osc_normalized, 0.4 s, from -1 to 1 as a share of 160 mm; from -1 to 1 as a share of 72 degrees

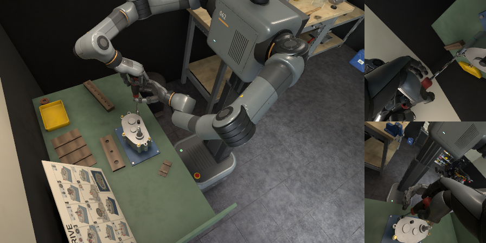R 471 -114 1151, -1 0 -100, -93 37 1, 32, tips 17 23 123, 26 71 125, 6 71 125, -13 40 67. L 469 -112 1084, 94 -35 -1, 35 93 14, 52, tips 17 -12 123, 27 -81 125, 6 -81 124, -16 -81 121. Base. Camera 682 495 1807, -36 -45 -82, -86 50 10

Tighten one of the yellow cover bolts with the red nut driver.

[0.005, 0.001, 0.006, 0.002, 0.001, 0.111, 0.73, 0.003, 0.036, -0.003, -0.001, -0.031, 0.000, 0.000, -0.031, 0.000, 0.000, 0.000, 0.000, 0.000, 0.000, 0.000, 0.000, 0.000, 0.000, -0.09, 0.000, 0.000, 0.000, 0.000, 0.000, 0.000, 0.000, 0.000, 0.000, 0.000, 0.000, 0.000, 0.000, 0.000, 0.000]
